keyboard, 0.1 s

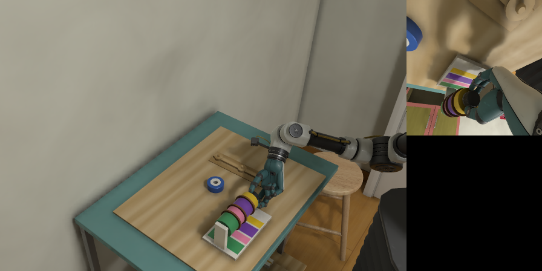R 167 930 875, -62 0 -79, 26 94 -21, 33, tips 14 21 124, 24 70 125, 6 70 125, -10 40 59, -22 40 53. Base. Camera 1021, 1 62 78, 100 -2 0

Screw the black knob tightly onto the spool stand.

> a1 r1 i7 j9 z2 middle 0 1 0 ring 0 0 2 little 0 -1 1
